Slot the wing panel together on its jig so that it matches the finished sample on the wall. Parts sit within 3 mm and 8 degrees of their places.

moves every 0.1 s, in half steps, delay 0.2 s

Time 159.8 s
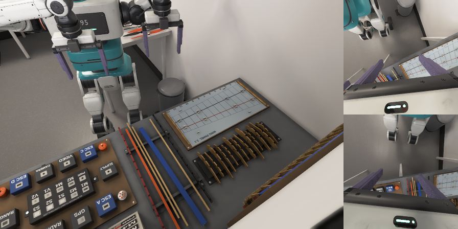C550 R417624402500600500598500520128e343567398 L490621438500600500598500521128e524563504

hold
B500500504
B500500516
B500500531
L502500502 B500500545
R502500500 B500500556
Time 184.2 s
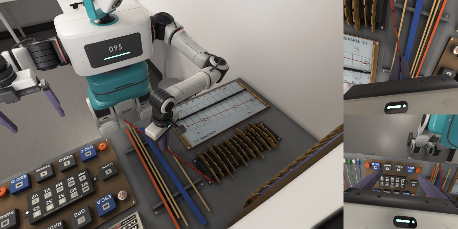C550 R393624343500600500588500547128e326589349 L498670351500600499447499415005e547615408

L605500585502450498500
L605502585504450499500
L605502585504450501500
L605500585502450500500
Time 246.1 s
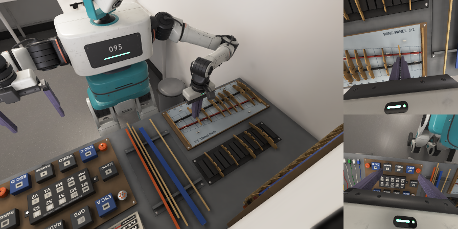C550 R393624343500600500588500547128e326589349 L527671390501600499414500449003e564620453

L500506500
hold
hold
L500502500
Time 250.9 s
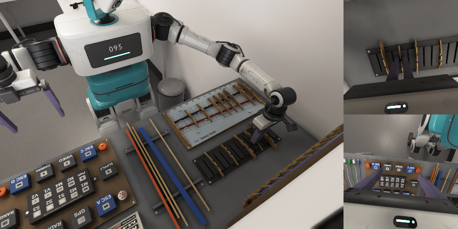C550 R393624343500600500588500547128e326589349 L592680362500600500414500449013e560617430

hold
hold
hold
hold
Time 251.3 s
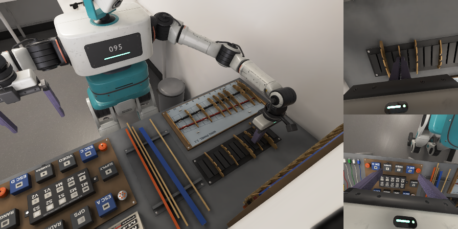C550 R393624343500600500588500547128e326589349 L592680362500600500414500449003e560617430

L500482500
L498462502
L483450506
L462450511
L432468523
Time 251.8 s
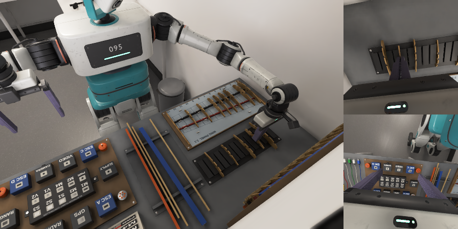C550 R393624343500600500588500547128e326589349 L591673362500600500414500449003e561614431

L405488533
L388500539
L379502540
L377502542
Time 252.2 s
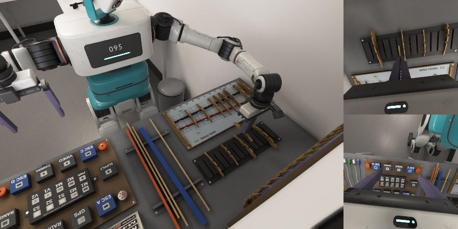C550 R393624343500600500588500547128e326589349 L572669369501600499414501449003e564616442

L375500541
L375500539
L377502540e502496502
L379502540e501488492
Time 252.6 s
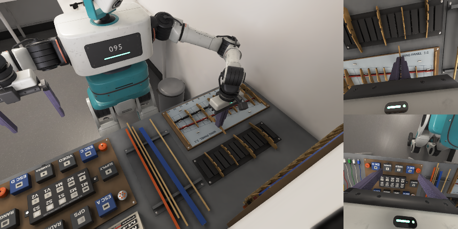C550 R393624343500600500588500547128e326589349 L546668377501600499414501449003e564619448

L384502539
L403512531
L430526523
L462530511
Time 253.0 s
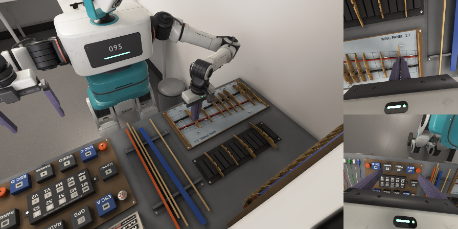C550 R393624343500600500588500547128e326589349 L522670385501600499414501449003e564619445

L485526504
L496514501
L500504500
hold
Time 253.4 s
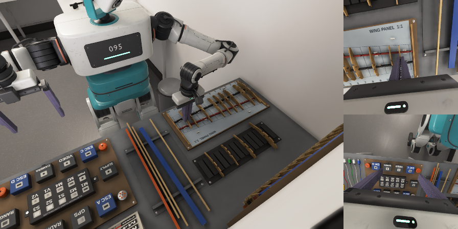C550 R393624343500600500588500547128e326589349 L517675387500600500414500449003e563622445

hold
L500504500
L500506500
L500510498
L500512498
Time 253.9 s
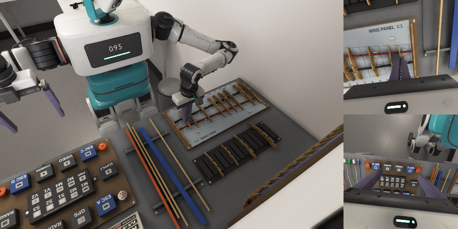C550 R393624343500600500588500547128e326589349 L517675387500600500414500449003e563622445

L498512500
L500512502
L500510500
hold
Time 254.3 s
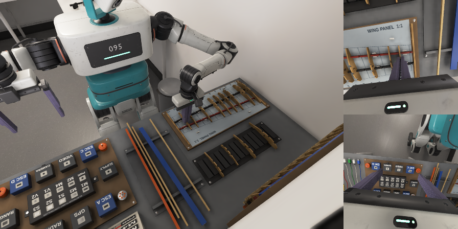C550 R393624343500600500588500547128e326589349 L517677387500600499414500449003e562623445

hold
hold
L500500500
hold
hold
hold
L500500500500500500510
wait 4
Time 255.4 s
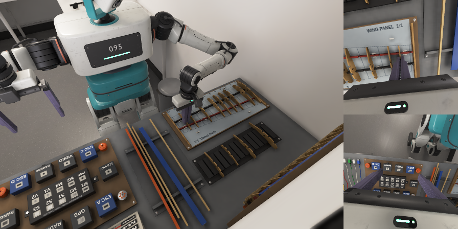C550 R393624343500600500588500547128e326589349 L517678387500600500414500449003e562623445

hold
L503494496
L512478489
L526468475
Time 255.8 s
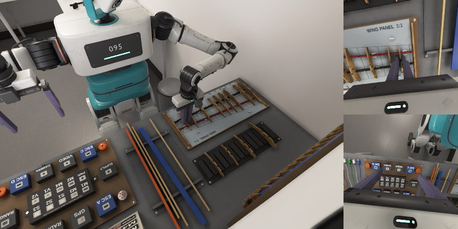C550 R393624343500600500588500547128e326589349 L517677387500600500414500449013e562623445

L551474452
L574484429
L590492415
L595498408
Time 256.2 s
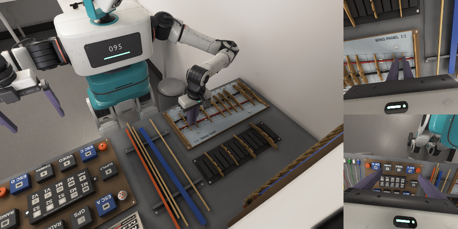C550 R393624343500600500588500547128e326589349 L527672377500600500414500449013e563620441

L600500407
L599502409
L595502412
L581504422
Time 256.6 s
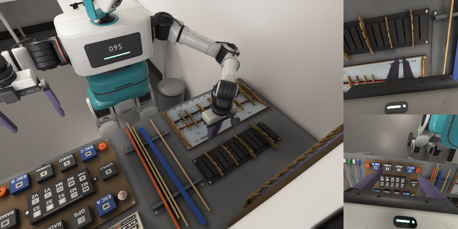C550 R393624343500600500588500547128e326589349 L549672357499600501414499449013e560618430

L558508443
L535510466
L516506484
hold
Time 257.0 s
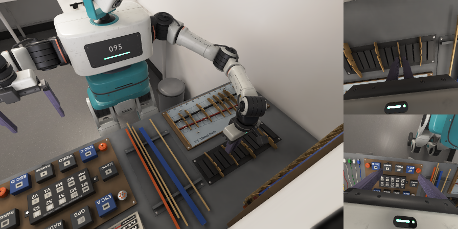C550 R393624343500600500588500547128e326589349 L562673345499600501414499449013e555615419

hold
hold
L502510500
L502518500
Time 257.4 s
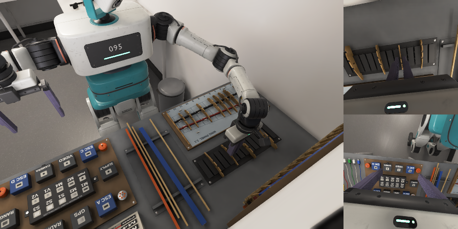C550 R393624343500600500588500547128e326589349 L562673344500600500414500449013e555615419

L500524500
L498524500
L500518498
L500512498
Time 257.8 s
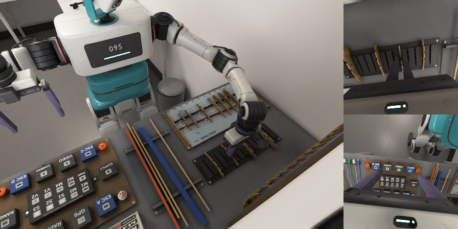C550 R393624343500600500588500547128e326589349 L562677344500600500414500449013e555616419

hold
hold
L500500500500500500487
hold
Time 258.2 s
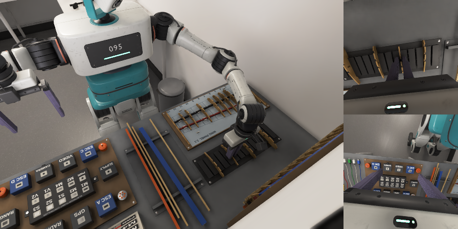C550 R393624343500600500588500547128e326589349 L562680344500600500414500449013e555617419

hold
hold
hold
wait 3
L500482500
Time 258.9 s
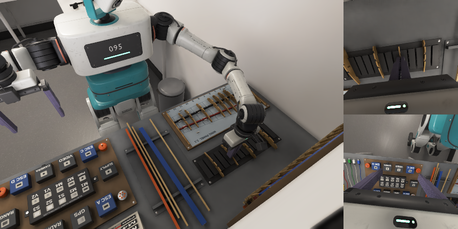C550 R393624343500600500588500547128e326589349 L562680344500600500414500449003e555617419

L498464502
L486452510
L471454522
L444470541
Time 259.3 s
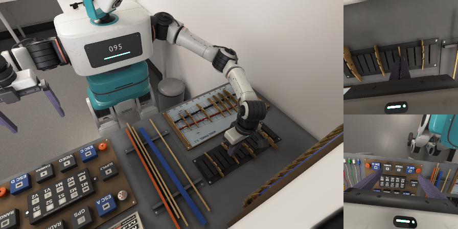C550 R393624343500600500588500547128e326589349 L561673345500600500414500449003e556615420

L421490558
L406500568
L399502571
L397502573e513496534
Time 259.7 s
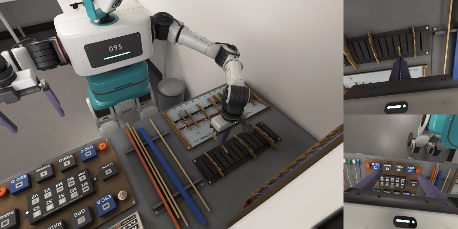C550 R393624343500600500588500547128e326589349 L548669354501600499414500449003e559616426

L397502575e511492526
L397500575e504502515
L399502571e503494505
L417512561e502490498
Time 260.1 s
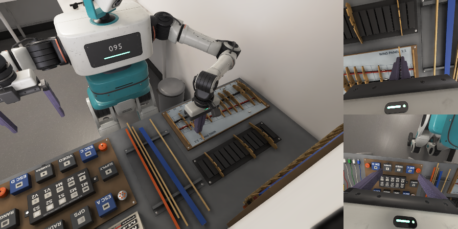C550 R393624343500600500588500547128e326589349 L523669372501600499414500449003e562617435

L437520546e497506495
L462526525e494516497
L483524510
L494514503
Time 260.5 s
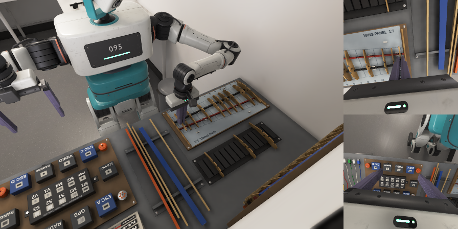C550 R393624343500600500588500547128e326589349 L509673382501600500414500449003e561618435

hold
hold
L500504500
L502508500
L502510500
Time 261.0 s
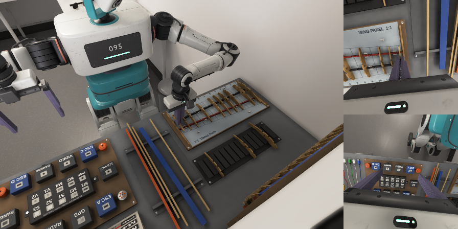C550 R393624343500600500588500547128e326589349 L509675382500600500414500449003e561619435

L500512500
L500512500
L500512500
hold
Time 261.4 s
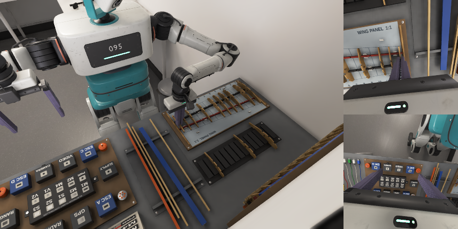C550 R393624343500600500588500547128e326589349 L509677382500600500414500449003e561620435

hold
L500504500500500500510
hold
hold
L500502500
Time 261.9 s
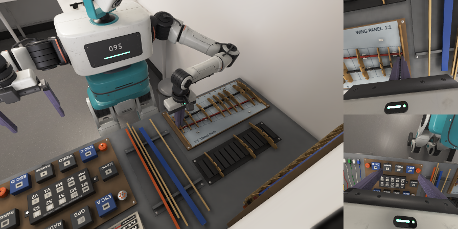C550 R393624343500600500588500547128e326589349 L509678382500600500414500449003e561620435

L500496500
L508482499
L521470497
L549468495
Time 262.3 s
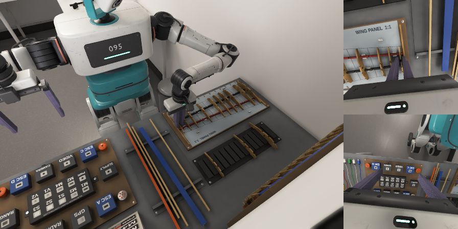C550 R393624343500600500588500547128e326589349 L509678382500600500414500449013e561619436

L576474492
L600486490
L617496486
L623500487
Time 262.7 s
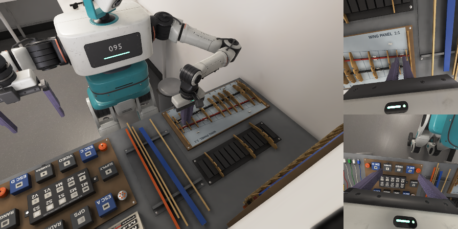C550 R393624343500600500588500547128e326589349 L521672381500600500414500449013e564615444

L623500487
L623500487
L623500485
L623500485
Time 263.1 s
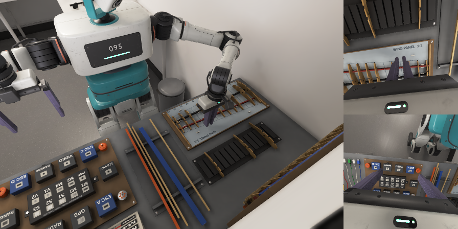C550 R393624343500600500588500547128e326589349 L548671378499600500414499449013e566612451

L621500484
L621500484
L621502484
L615502485
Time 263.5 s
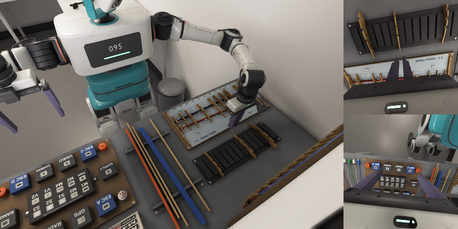C550 R393624343500600500588500547128e326589349 L575672375499600500414499449013e566611449

L603504486
L576508490
L545510492
L521506495
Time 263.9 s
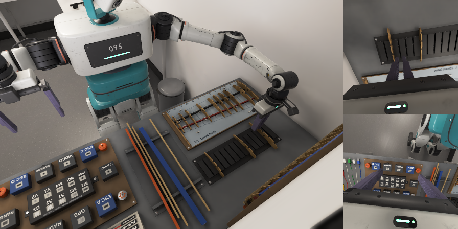C550 R393624343500600500588500547128e326589349 L598672373499600500414499449013e564609439

hold
hold
hold
L500510500
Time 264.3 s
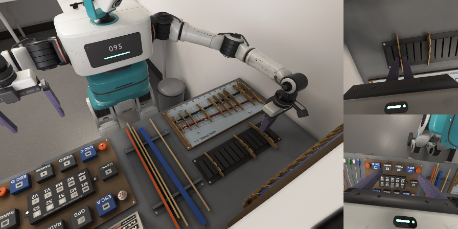C550 R393624343500600500588500547128e326589349 L602673372500600500414500449013e564609437

L502520500
L502526500
L500526498
L498518498
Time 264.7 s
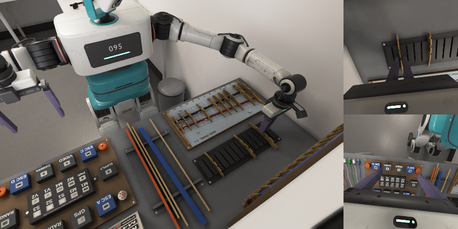C550 R393624343500600500588500547128e326589349 L603676372500600500414500449013e564611437

L498510500
L500506500
hold
hold
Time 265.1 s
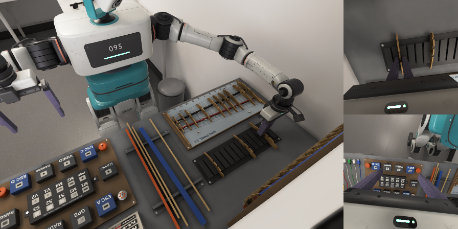C550 R393624343500600500588500547128e326589349 L602679372500600500414500449013e563612436

L500500500500500500487
hold
hold
hold
hold
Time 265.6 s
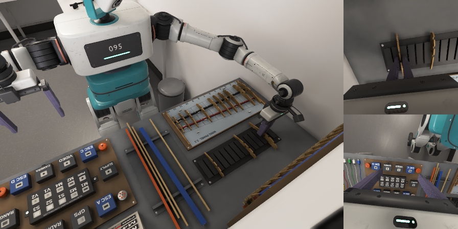C550 R393624343500600500588500547128e326589349 L603680372500600500414500449003e563612436

hold
L500480500
L500458500
L499444506500506500500
L496444512500518500500
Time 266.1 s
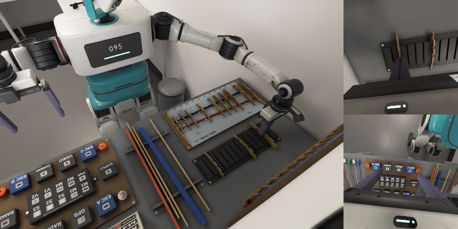C550 R393624343500600500588500547128e326589349 L603677372500600500414500449003e564610437

L494464525500542500500
L491486539502562500500
L489500549502576500500
L487502551500584502500
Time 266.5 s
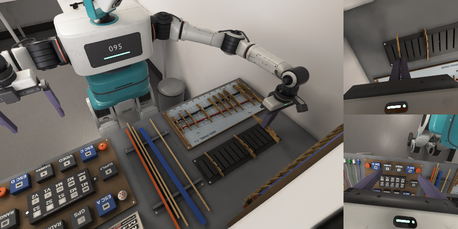C550 R393624343500600500588500547128e326589349 L602667376501600500405501470003e566607443

L487500553500588502500
L489500553500588502500
L488500555502588502500
L486500555502588502500
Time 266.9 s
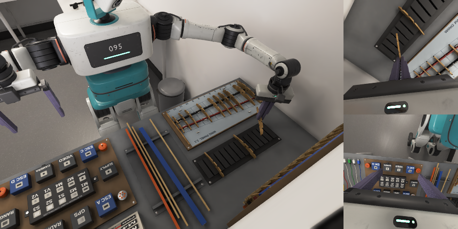C550 R393624343500600500588500547128e326589349 L599668387501600499405501532003e567607457

L487500553500588500500
L487500553500590500500
L489500553502590500500
L489500553502588502500
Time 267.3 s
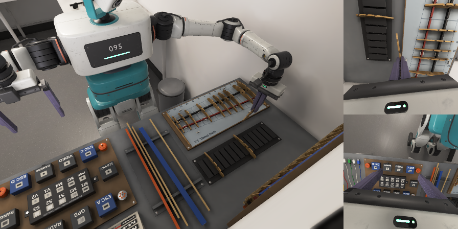C550 R393624343500600500588500547128e326589349 L596668399500600499446501584003e566605470

L486500555502588502500
L486500555500588500500
L489498553500588500500
L489500553502588500500
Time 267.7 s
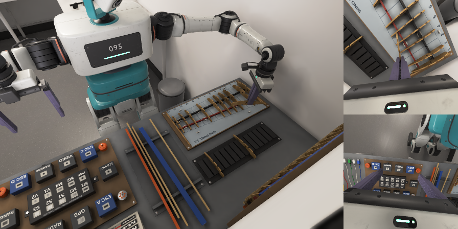C550 R393624343500600500588500547128e326589349 L593668411500600500510500600003e563602482

L487500551502586502500
L487504551502582500500
L493516539500564500500
L494530527500544500500
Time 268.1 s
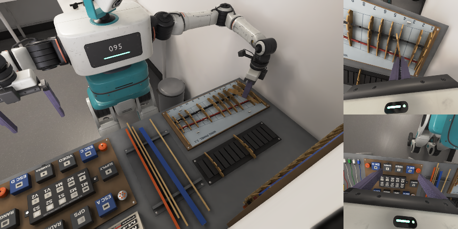C550 R393624343500600500588500547128e326589349 L591668422500600500568500573003e559598492

L498534514502522500500
L499530504502508500500
L500516500
hold
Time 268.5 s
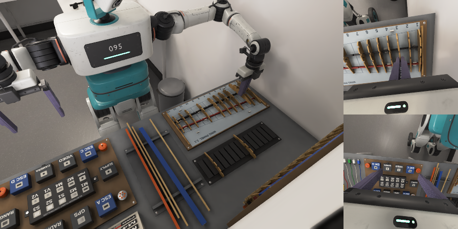C550 R393624343500600500588500547128e326589349 L590674427500600501586499551003e558597494

hold
hold
L500504500
L500508502498500500500
